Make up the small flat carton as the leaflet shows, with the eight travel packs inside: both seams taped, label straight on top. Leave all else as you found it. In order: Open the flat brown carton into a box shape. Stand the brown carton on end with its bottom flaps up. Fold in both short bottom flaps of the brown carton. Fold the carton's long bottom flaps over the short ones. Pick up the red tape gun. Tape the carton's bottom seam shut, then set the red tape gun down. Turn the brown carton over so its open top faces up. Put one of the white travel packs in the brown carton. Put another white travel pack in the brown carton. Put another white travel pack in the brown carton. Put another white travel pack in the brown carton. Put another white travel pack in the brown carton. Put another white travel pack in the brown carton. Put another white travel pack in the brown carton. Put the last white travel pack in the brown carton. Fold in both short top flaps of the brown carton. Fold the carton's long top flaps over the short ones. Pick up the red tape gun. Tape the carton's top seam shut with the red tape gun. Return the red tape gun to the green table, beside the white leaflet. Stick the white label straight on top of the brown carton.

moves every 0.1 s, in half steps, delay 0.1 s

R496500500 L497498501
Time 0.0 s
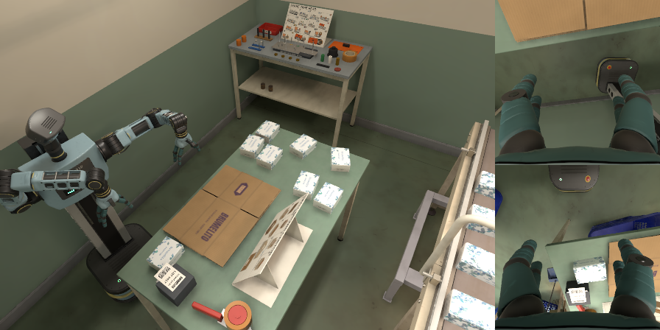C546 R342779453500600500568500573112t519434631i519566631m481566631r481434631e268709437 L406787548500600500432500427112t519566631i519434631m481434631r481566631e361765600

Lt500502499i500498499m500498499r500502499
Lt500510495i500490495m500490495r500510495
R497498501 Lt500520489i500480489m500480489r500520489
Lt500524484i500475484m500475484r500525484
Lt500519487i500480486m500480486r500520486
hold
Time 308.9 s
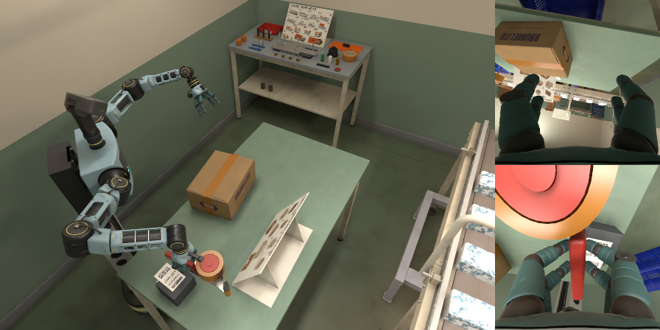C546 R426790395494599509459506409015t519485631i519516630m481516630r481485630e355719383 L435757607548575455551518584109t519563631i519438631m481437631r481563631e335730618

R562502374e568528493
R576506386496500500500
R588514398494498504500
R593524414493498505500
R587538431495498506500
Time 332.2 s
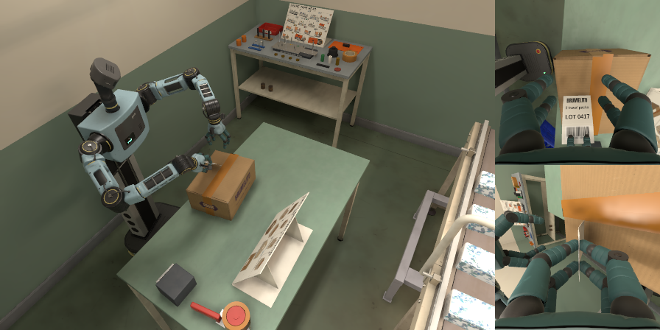C546 R436779523532565569475576440000t519496630i519508630m481508630r481497630e350757452 L450775555503600498591497458068t519542631i519458631m481458631r481541631e416723626

R492538489492500503500
R492536489491500505500
R492534489489500504500
R494532490488500505500
R493530492488500505500
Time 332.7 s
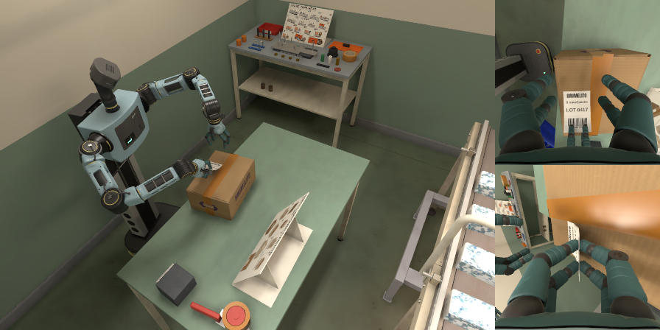C546 R435787520530570565473572436000t519496630i519508630m481508630r481497630e349758452 L450775555503600498591497458068t519542631i519458631m481458631r481541631e416723626

R495526493488500505500
hold
R496508498
hold
hold
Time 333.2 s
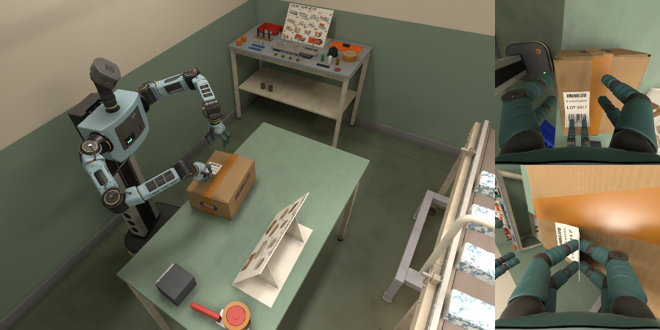C546 R434791519528574561471567432000t519496630i519508630m481508630r481497630e350758453 L450775555503600498591497458068t519542631i519458631m481458631r481541631e416723626

hold
hold
hold
L483522467t500489500i500511500m500512500r500488500
L466546432
L455566409t500489500i500511500m500512500r500489500
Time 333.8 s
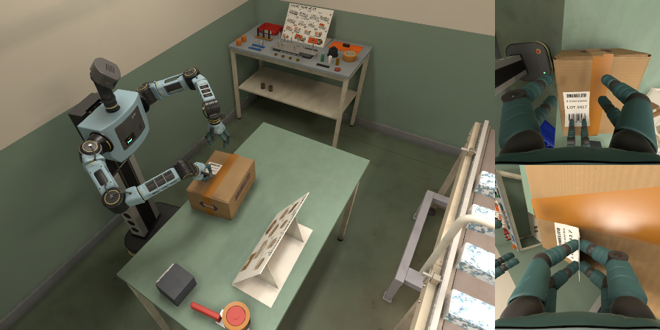C546 R434792519528574561471567432000t519496630i519508630m481508630r481497630e350758453 L449776555503600498591497458064t519540631i519459631m481460631r481540631e416723626

L454570404t500498499i500503499m500503499r500497499
L459564420t500493498i500510498m500510498r500490498
L468554442t500497499i500503499m500503499r500496499
L478546463t500493499i500510498m500510498r500490498e499512462
L486540478t500499500i500502500m500502500r500498500e499510475
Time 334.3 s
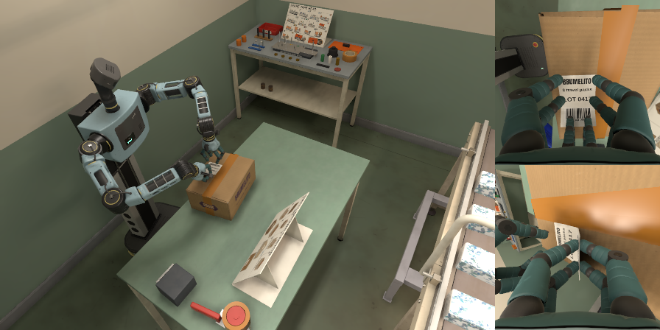C546 R434792519528574561471567432000t519496630i519508630m481508630r481497630e350758453 L442789538503600499591497458038t519527630i519473630m481474630r481526630e418728612

L493536488t500494499i500510498m500510498r500491498e500512482
L494530495t500502501i500497501m500496501r500505501e501516494
L496520498
Rt500506497i500487493m500486493r500512493 L497510501i500494502m500493502
R496496498t500502499i500495498m500495498r500504498 Lm500494502r500503501
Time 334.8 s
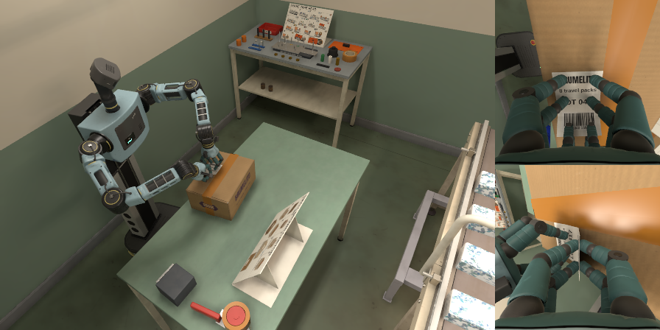C546 R434792519528574561471567432000t519496630i519508630m481508630r481497630e350758453 L440795535503600498591497458035t519526631i519475630m481478629r481525630e418730609

Rt500499500i500501500m500501500r500499500 Lm500493502
R497494496t500497500i500503500m500503500r500497500 Lm500492502
R497494496t500495500i500505500m500505500r500495500 Lm500492502
R497492496t500480500i500518500m500518500r500482501 Lm500491502
R495492496m500521499r500481501 Lm500491502
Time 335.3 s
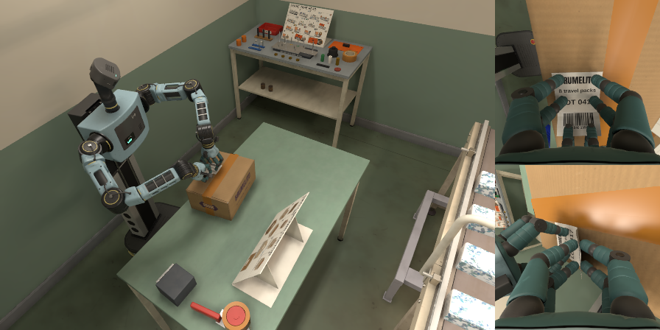C546 R434791519528574561471567432002t519493630i519511630m481512631r481494630e350758452 L440795535503600498591497458037t519527631i519474631m481477630r481527631e418730609

Ri500511501m500520498 Lm500491502
R496494494t500495500i500504500m500515497r500492500 Li500499500m500492502
R496494494m500508498r500496500 Li500498500m500494502
R497494496t500499501m500495501
Rm500491502 Lm500495502
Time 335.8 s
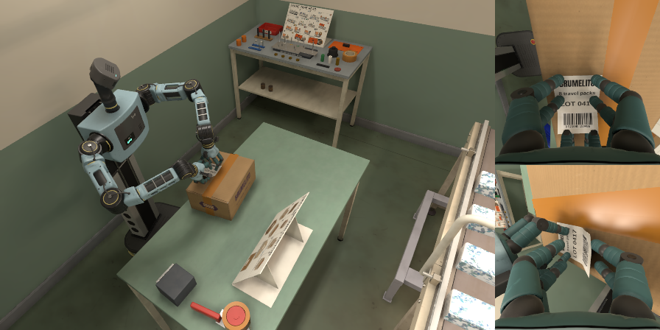C546 R434790518528574561471567432035t519475630i519526631m481536629r481475631e349758452 L440795535503600498591497458037t519527631i519473631m481471631r481527631e418730609

hold
hold
Li500501500m500496501
Rm500499500
Rm500499500
R498498499
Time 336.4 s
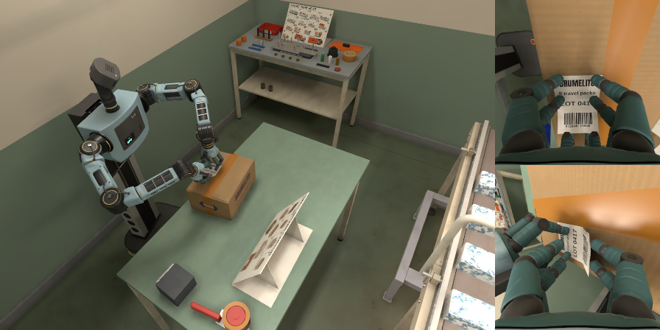C546 R433790517528574561471567432036t519474631i519526631m481527631r481474631e349758452 L440795535502600498591497458038t519527631i519473631m481472631r481527631e418730609

R493494488 Lm500497501
R485488472
R478480458
R474468447 L497506501
R469450436 L495504496
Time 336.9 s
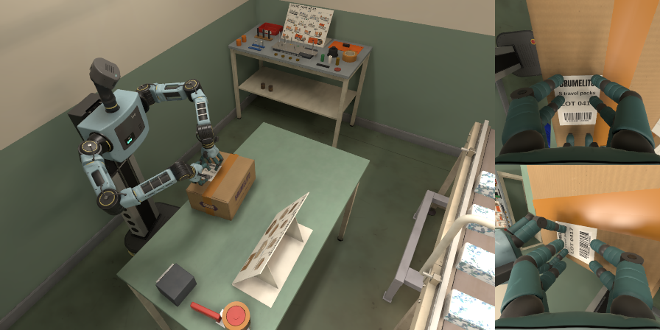C546 R431787512528574561471567432036t519474631i519526631m481526631r481474631e345756449 L440795535502600498591497458037t519527631i519473631m481472631r481527631e418730609

R464430429t500494500i500506500m500505500r500494500 L493502488
R455414429500500500500t500483500i500517500m500517500r500483500 L486502478m500498501
R445404435 L481502466
R437400442 L477502460
R432396451 L476502457
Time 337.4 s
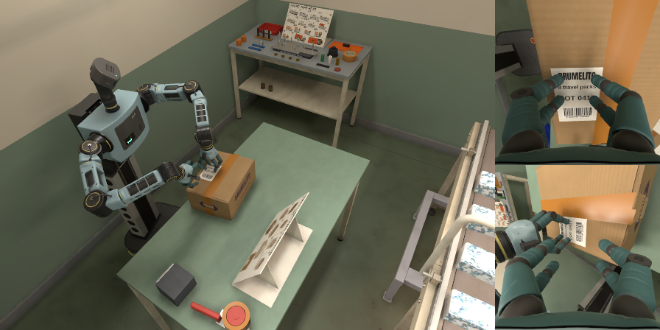C546 R422771498529574561471567432067t519458631i519541631m481541631r481459631e335750443 L438795530502600498591497458037t519527631i519473631m481471632r481527631e417730605

R431394455 L477502455m500499500
R433400459e457460483 L478502458
R450426471e468468489 L481504462m500501500
L484504470
R487482496 L488506479
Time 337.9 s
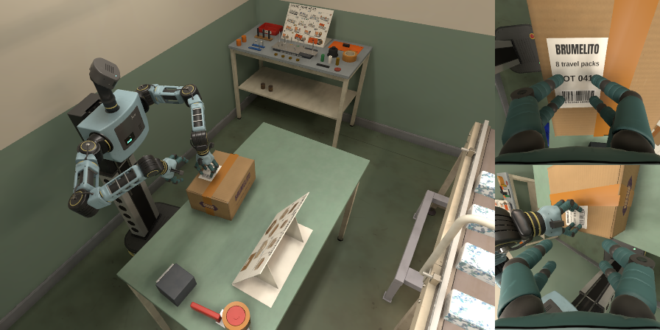C546 R412755491529574561471567432070t519457631i519542631m481543631r481458631e328744440 L435795523503600499591497458037t519527631i519473631m481472631r481527631e415731598

L493506488
hold
L498502499
L500486504
L502466514t500507500i500493500m500493500r500506500
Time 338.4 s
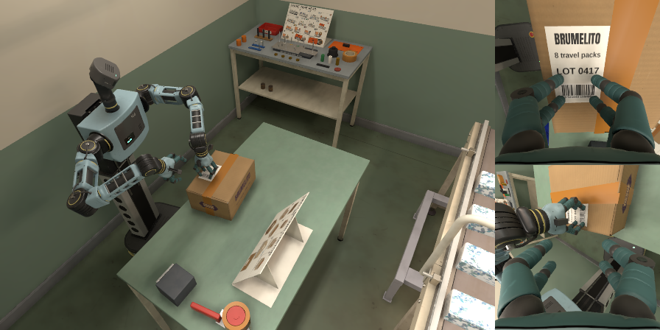C546 R411754491529574561471567432070t519457631i519542631m481543631r481458631e327743440 L434795521502600499591497458037t519527631i519473631m481473631r481527631e415731596

L500442531t500517500i500483500m500482500r500516500
L498424550t500515500i500485500m500485500
L487412572
L478404590
L472400602
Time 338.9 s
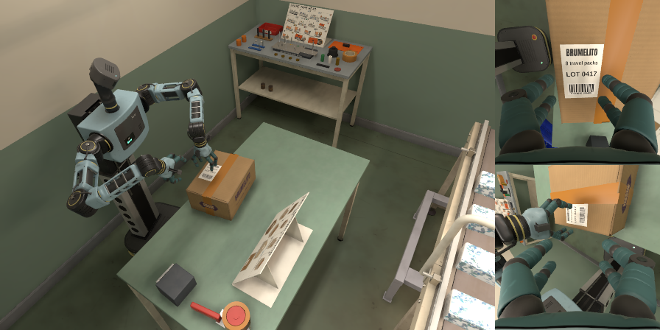C546 R411754491529574561471567432070t519457631i519542631m481543631r481458631e327743440 L433783528504600498591496458068t519542631i519458631m481458631r481542631e416726603

L470398608
L468396611
L471402606
L477428580
L486458547
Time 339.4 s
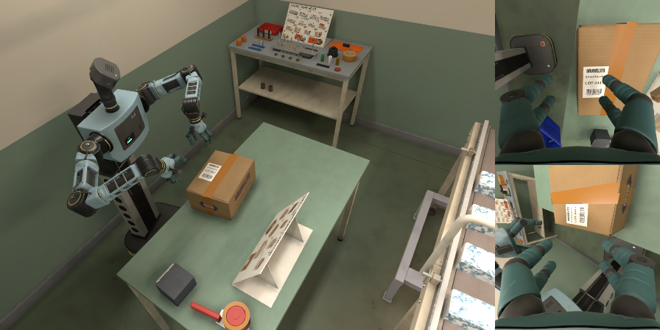C546 R411754491529574561471567432070t519457631i519542631m481543631r481457631e327743439 L428762550504600497591495458069t519543631i519457631m481457631r481543631e414716627

hold
hold
hold
hold
hold
